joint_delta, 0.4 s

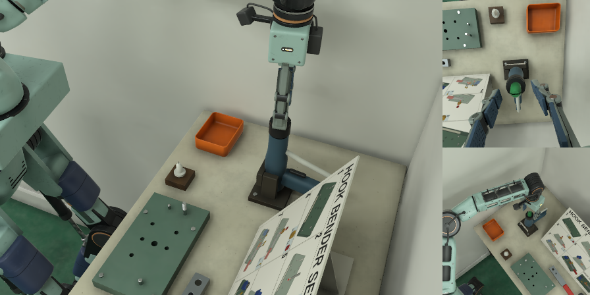R joints -48 61 -77 76 58 86 153, 601 98 233, 0 0 -100, -6 100 0, 62. Torso joints 372. Base. Camera 682 -602 791, -20 70 -69, 96 27 0

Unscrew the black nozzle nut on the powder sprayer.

R496525508523523473476500
